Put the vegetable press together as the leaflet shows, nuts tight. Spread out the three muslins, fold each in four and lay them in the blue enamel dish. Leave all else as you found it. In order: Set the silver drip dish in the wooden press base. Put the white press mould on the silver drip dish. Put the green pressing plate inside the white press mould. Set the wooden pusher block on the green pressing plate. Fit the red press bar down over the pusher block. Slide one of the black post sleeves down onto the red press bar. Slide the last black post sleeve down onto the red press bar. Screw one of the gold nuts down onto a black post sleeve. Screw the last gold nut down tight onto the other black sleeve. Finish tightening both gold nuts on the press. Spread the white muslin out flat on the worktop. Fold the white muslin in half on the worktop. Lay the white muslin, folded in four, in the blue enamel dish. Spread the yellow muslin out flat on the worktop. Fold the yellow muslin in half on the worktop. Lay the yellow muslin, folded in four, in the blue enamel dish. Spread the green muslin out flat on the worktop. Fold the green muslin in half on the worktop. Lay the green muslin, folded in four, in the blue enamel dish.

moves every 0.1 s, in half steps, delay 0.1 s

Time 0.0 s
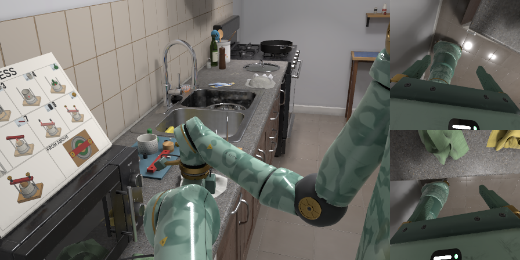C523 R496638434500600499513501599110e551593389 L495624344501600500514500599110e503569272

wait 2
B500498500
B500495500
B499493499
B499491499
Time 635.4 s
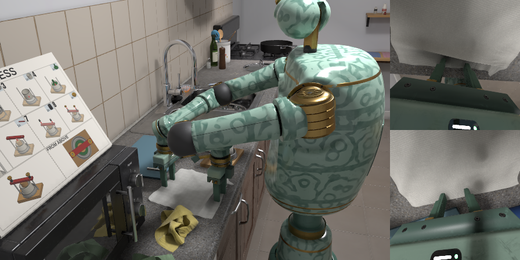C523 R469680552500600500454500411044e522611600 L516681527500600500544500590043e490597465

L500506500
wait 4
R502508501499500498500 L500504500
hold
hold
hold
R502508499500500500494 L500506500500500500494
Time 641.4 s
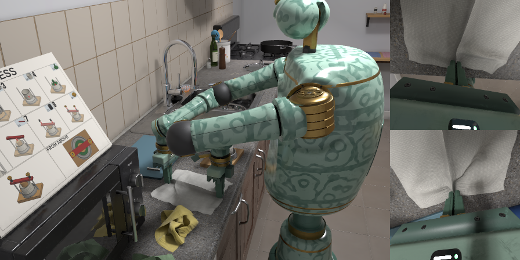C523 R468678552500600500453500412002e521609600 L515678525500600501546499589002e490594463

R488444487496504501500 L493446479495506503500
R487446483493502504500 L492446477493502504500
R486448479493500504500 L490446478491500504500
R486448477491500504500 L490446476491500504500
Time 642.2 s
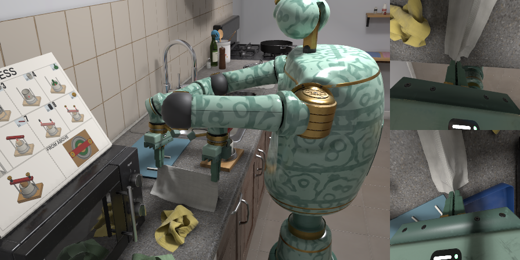C523 R462656542494599489451488414002e518600598 L510656515494599489549512586002e489572459

R482472470489500507500 L483470467489500507500
R486480477493500506500 L487478474491500504500
R493490487 L493490487
L499496496
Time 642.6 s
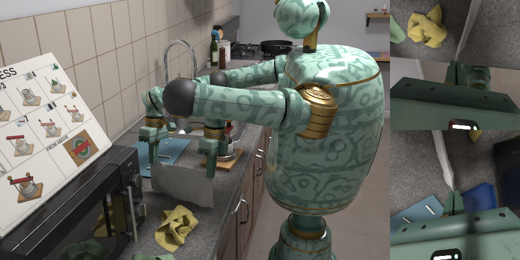C523 R458651537491598483452480415002e517599596 L507650509490598483548520585002e490566456

hold
L502500499
hold
hold
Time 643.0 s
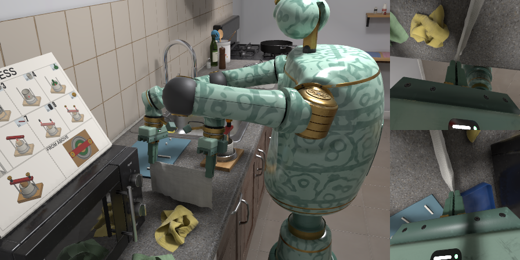C523 R458651536490598482452480415002e517599596 L507650508490598482548521585002e491566456

hold
hold
hold
R500498500
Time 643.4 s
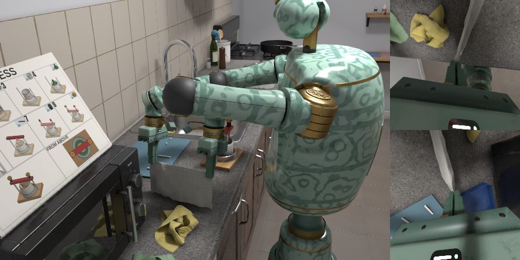C523 R458651536490598482452480415002e517599596 L507650508490598482548521585002e490566456

hold
hold
hold
hold
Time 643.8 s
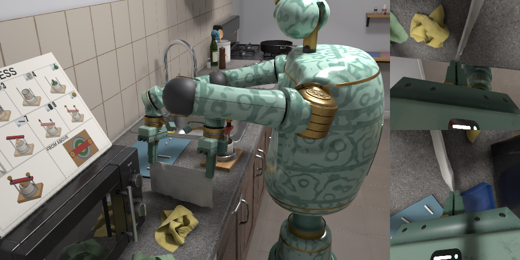C523 R458651536490598482452480415002e517599596 L507650508490598482548520585002e490566456

hold
hold
hold
hold
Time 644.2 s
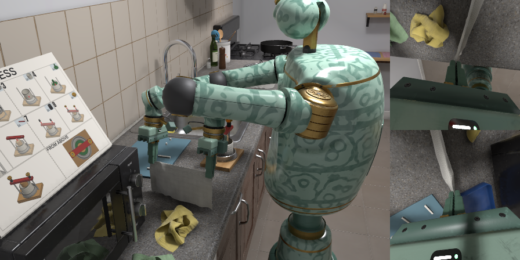C523 R458650536490598482452480415002e517599596 L507650508490598482548520585002e490566456

hold
hold
hold
hold
R504506507497500503500 L503506505498500501500
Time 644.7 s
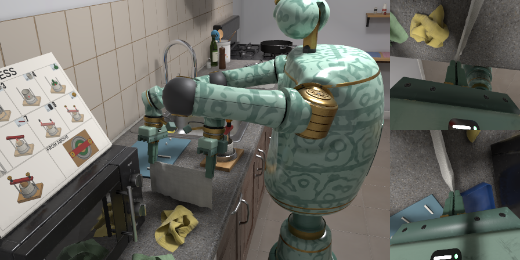C523 R458650536490598482452480415002e517599596 L507650508490598482548520585002e490566456

R509514512495500503500 L507514513495500503500
R514522521493502504500 L514524521493500504500
R516528529491502504500 L518530528493500504500
R518532530493500504500 L518532530493500504500e499528560
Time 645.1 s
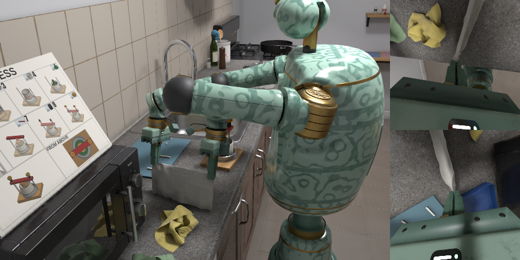C523 R460654540488597478452475416002e519602601 L508654511488597479548525584002e490567463

R518532530495500503500 L520532530495500503500e500530554
R518532530497500503500 L520534530497500503500
R519536532496500501500 L520534530
R516528531496500501500e525512533 L519530532498500501500
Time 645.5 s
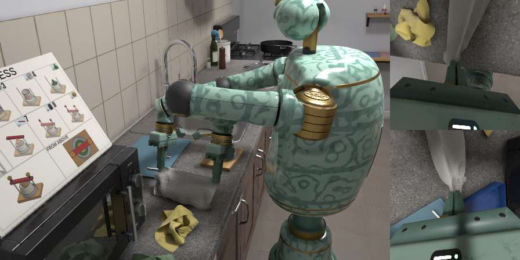C523 R464662547485595474453470417002e525609612 L513662519485596474547529583002e490574478

R518532530499500502500 L521532532496500501500
R518532530499500502500 L521534532499500502500
R521534532 L521534532
R519532532 L519532532
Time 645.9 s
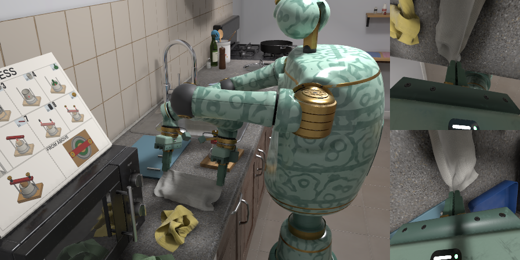C523 R467668553484595473453469418002e529612616 L516669525484595473547531583002e492578486

R519530532 L519532532
R521530532502500499500 L519532532502500499500
R519530532503500497500 L521532532503500497500
R515526527505500497500 L517526526505500497500
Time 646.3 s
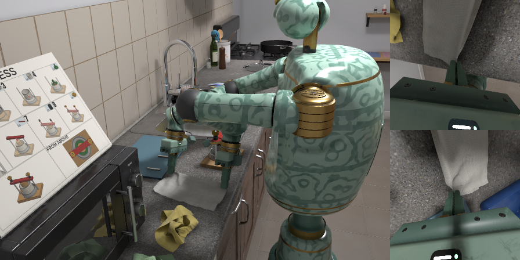C523 R471675560485595473453469417002e534615622 L520676532485595473547531583002e495585493

R511518520 L511520518
R507508511502500499500 L506510509504500499500
hold
hold
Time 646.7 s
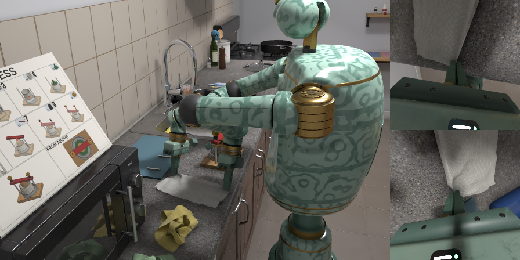C523 R473678563486596475452472417002e536616624 L522679535486596476547528584002e497589496

R499500498
R500500500500500500510 L500500500500500500510
R502500501500500500505 L503500503500500500505
R503498505500500500505 L503500505
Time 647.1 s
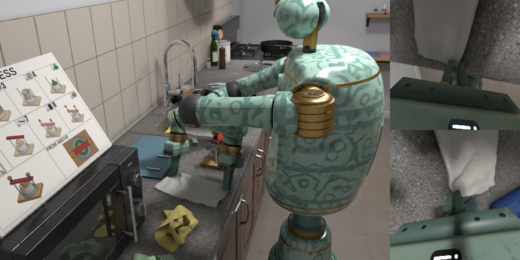C523 R473679563486596475452472417012e536616624 L522679535487596476547527584012e497589496

R506498507 L506498507
R506500507500500500505 L506498507500500500509
R506500507 L504500507
R504500507500500500504 L504500507500500500513
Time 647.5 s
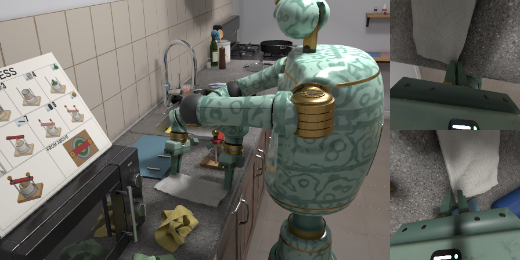C523 R474679565486596475452472417014e537616625 L523679537486596476547527584013e497589497

R504498507 L506498507
R506498507500500500504 L506498507500500500504
R506498507 L504500507
R504500507500500500505 L504500507500500500505
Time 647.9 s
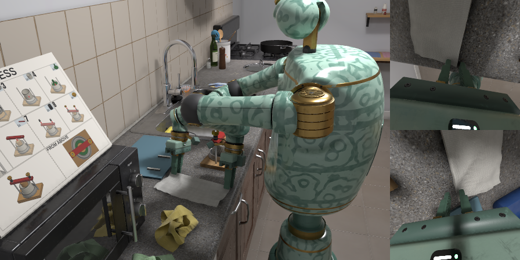C523 R475679567486596475452472417022e538616627 L524679539487596476547528584021e498590499

R504500507 L506500507
R506500507 L506500507
hold
hold
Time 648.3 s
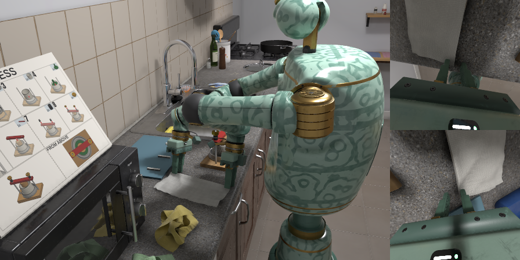C523 R476679568486596475452472417027e539616628 L525679540487596476547528584026e499590500

R500498500 L500498500
Le499506496
hold
hold
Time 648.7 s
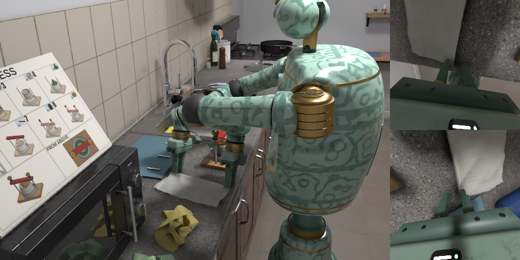C523 R476679568486596475452472417027e539616628 L525679540487596476547527584026e499590500

hold
hold
R501484504506502498500 L501482504505506497503
R503466512513504495505 L502464506511510493508
R505450517516510490500 L498458507513518493500
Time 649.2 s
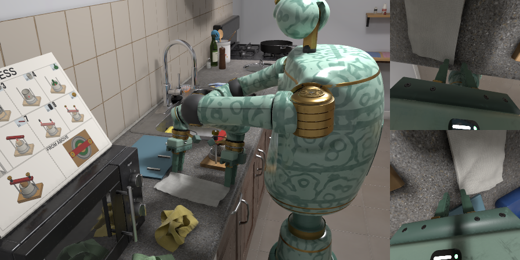C523 R476676569487597478451474417028e539615628 L525677541488597479550525583034e498590499

R506438523517516487504 L493462506512526491505
R504434530517522487500 L487472505508532492500
R500436533515524488504 L482480503505534495504
R500438533513526488500 L479486499503534495500
